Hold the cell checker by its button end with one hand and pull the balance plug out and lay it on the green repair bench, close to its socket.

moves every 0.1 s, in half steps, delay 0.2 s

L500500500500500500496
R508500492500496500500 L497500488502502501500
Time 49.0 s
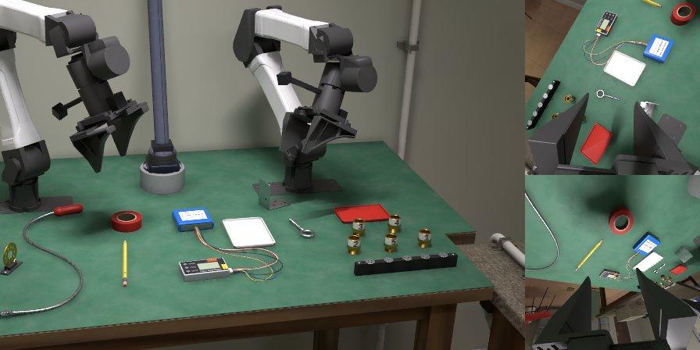C523 R435661637542590487547490588075 L522660661472583452446528579075

R522498479500488500500 L487498469503504503490
R542500462498476499500 L475500442507510505500
R562502442497466497500 L464502415508514506491
R575510432496458494500 L455510396510516507500
R581522426494454493500 L447522389512516507492
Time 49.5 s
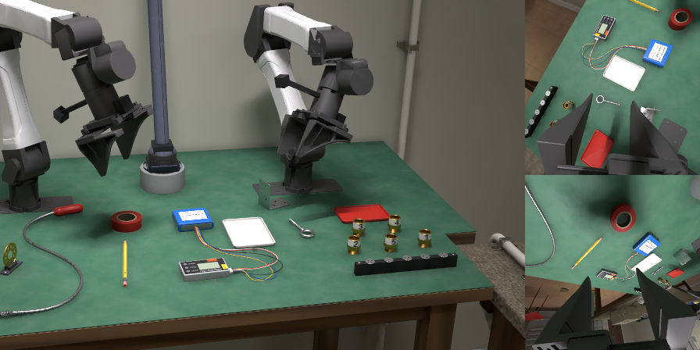C523 R439661634542590491540491591075 L519661655468584456448524582054

R583536427494454493500 L446538386515518506500
R583546427495456491500 L450552387516518504492
R584558425494456489500 L451564386514518504500
R583570422492456488500 L452576384514518504493
R580580425493458486500 L451588386514518502500
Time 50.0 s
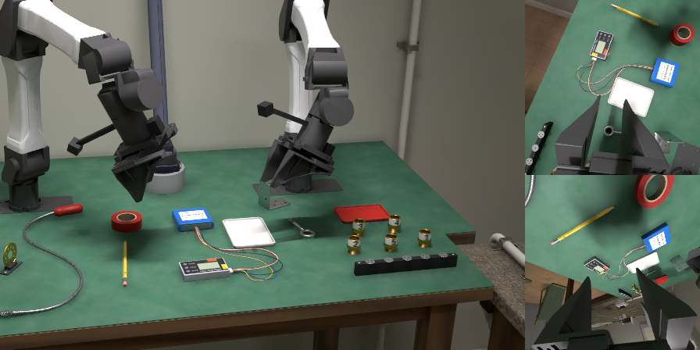C523 R455668619547588503507493599075 L508668632458585469459512590038

R575588430495460487500 L452596388516516503497
R564584440495466487500 L456588405514514502500
R553570451496474490500 L463574428511512500500
R536548465497482492500 L471550455506508501500
R523526477
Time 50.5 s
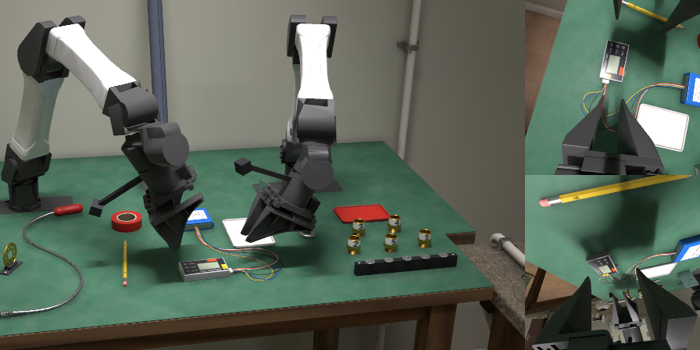C523 R469685605551585513478498598075 L499686610454587483470502595028

L490512487502502501500
hold
hold
R510510491499498497500 L492512499501500503500
R518524488498496499496 L484528502505498504497
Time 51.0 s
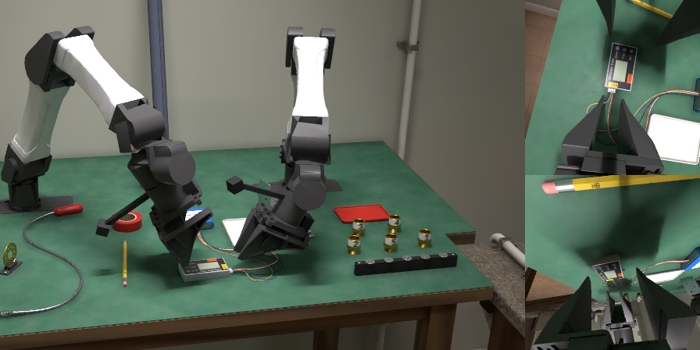C523 R472690603552584515473499596075 L496690606454588486472500596028

R518538488497496501500 L481538503
R514548493499498502496 L482542506505498504500
R510542498499498502500 L485536505
R508534501 L488528503
R502528505 L490520504
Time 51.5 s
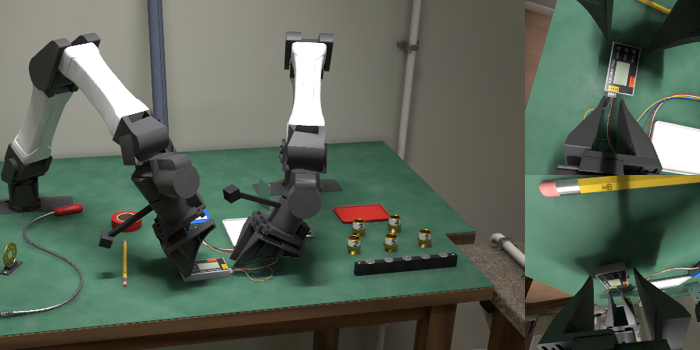C523 R474695601551585516471499596067 L494695605453587486471499596025

hold
hold
R498518506502498505494
hold
R497516503500500504494
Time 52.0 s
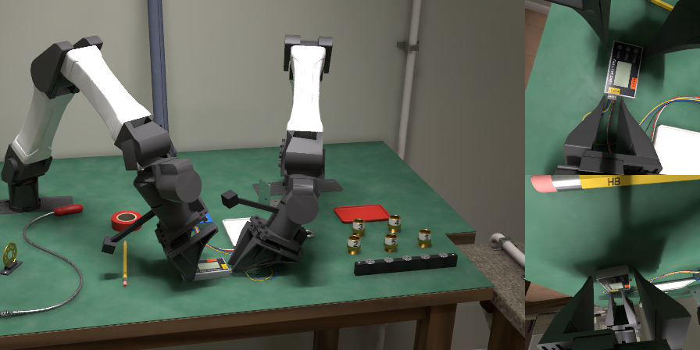C523 R475697601552584515471500596066 L494697605453587486471499596025

R499510502499500502500
R498512504501500503494
hold
R498512504501500503494
hold
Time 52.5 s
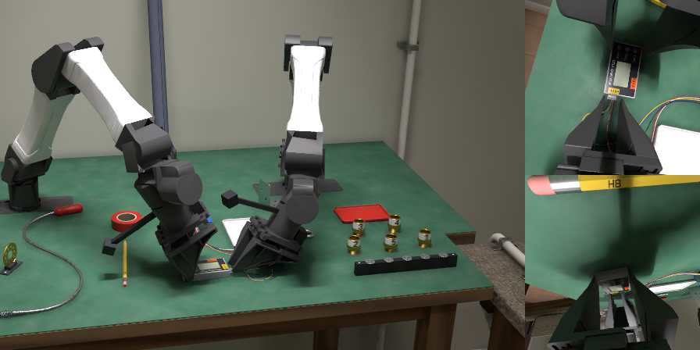C523 R475698601551585516471500596050 L494697605453587486471499596025

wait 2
L492512503503500503500
L492516503502500505497
L492518503
L491516505501498503500
hold
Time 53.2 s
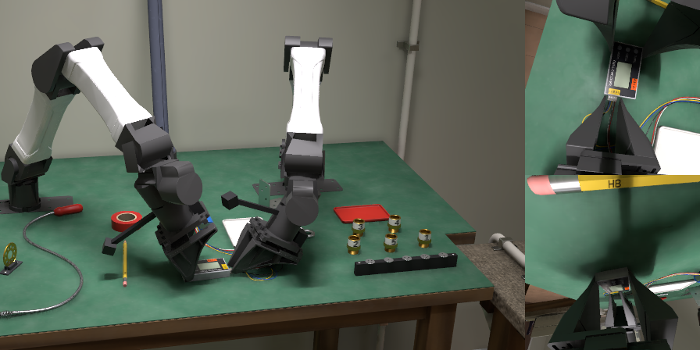C523 R475698601551585516471500596049 L493698605452586486471499596022

hold
hold
L493512506502500501494
hold
L493512506504500502494
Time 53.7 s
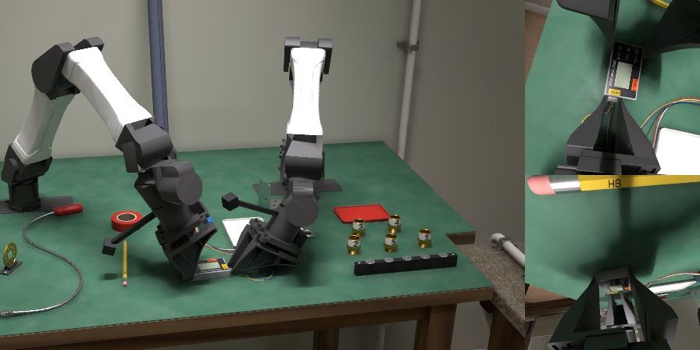C523 R475698601551585516471500596049 L493698605451586485470500595020

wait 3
R478522506504502510500 L508514506506498496495
R460532507505504519500 L522518505506496492500
R446542510506506527500 L533524510510494487500
R432550512508508532500 L540530513512492483500
R423554513509508536500 L550536519515490480500
R415556512510510539500 L560540523516488477500
R410556512508510543500 L568544524518488473500
R406558512509512545500 L573548527521486472500
R402558511 L576552530521486470500
R398560511508512547500 L578552531522486468500
L578552531
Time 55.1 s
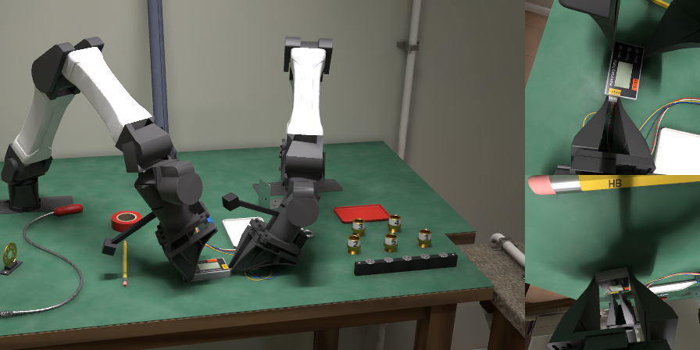C523 R474699601550585515472500596049 L495699605453587485469500595014

R402558511509512545500 L576552530
R427548508507508535500 L558544527514492478500
R456534507505504524500 L541534526510498487500
R482522507503502512500 L530524526506502496500
R503512508503498503500 L518514525504504502500
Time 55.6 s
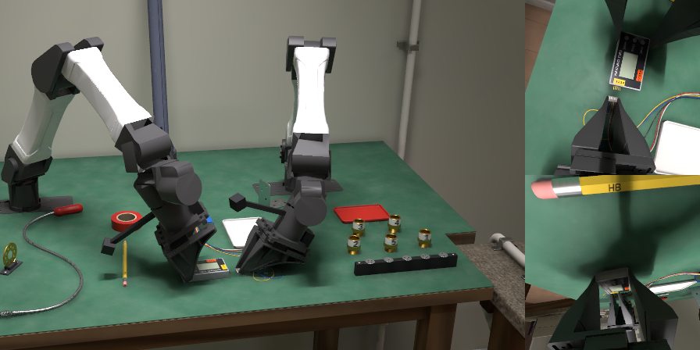C523 R474698601550585515472500596049 L499699605455588484467500594014

R505510509502498501500 L512512523504504500500
R502510505 L509512519
L508514517506502496500
hold
hold
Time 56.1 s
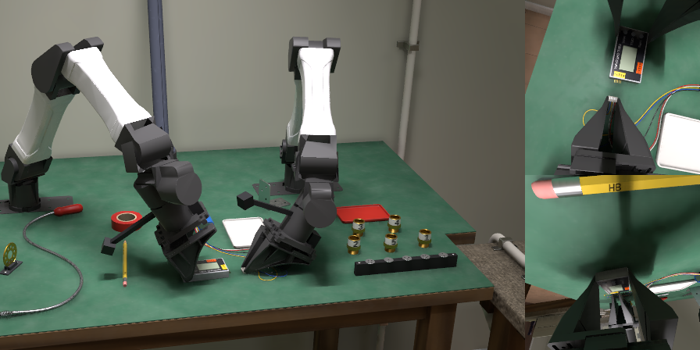C523 R475698601551585515471500596049 L500698606451586484470501595014

L507516514506498496500
R501510503501500503517 L507518514506496496511
hold
L508520517
hold
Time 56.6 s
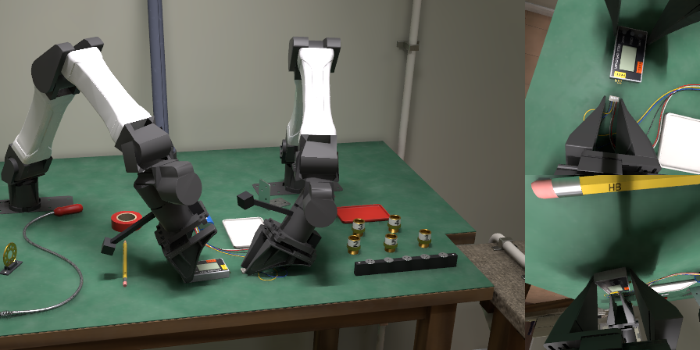C523 R475698601551585515471500596066 L501698605451586482469502595025

R501506503 L506514518
R501486503 L503490512505500498500
R499462502500500500500 L503462508504502500520
R489438495 L510432507
R477416492499500497504 L524408499496502498536
R464402487 L541400500492500499500
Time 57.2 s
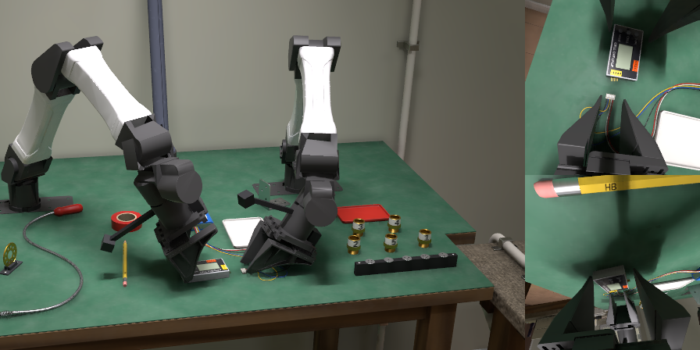C523 R474696601550585516472499596066 L501697607451586486470498595044

R453400478496500494505 L556406506492500499507
R449414476 L556426511
R453434482497500497500 L550444510
R470456489 L530462506
L514472502497500503500
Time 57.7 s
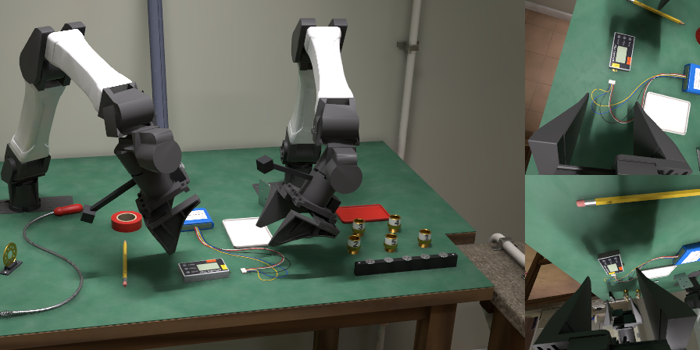C523 R465681599550585516472499596075 L510681609452586485470500595075

L505478498
hold
hold
hold
hold
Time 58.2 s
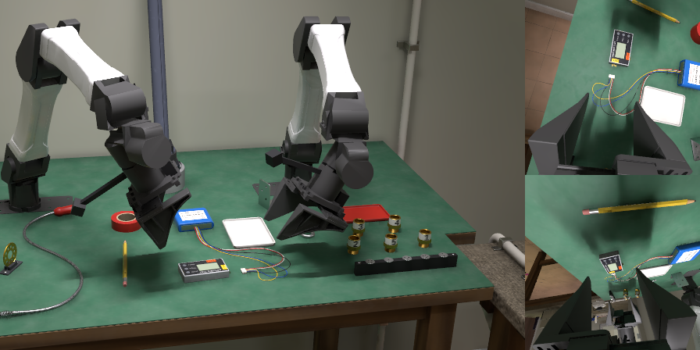C523 R462679598549586516472498596075 L512679610452586486470499595075

hold
hold
hold
hold
hold
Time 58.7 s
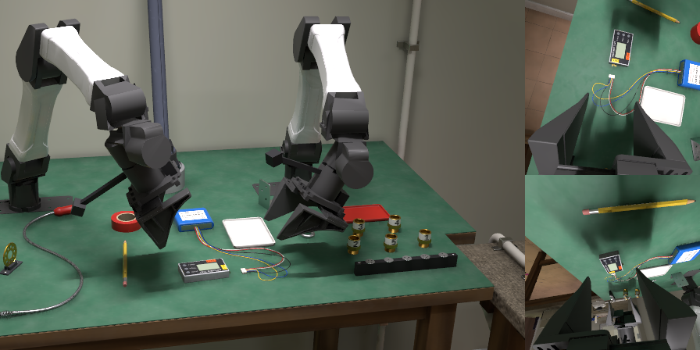C523 R462679598549586516472498596075 L512679610452586486470499595075

done
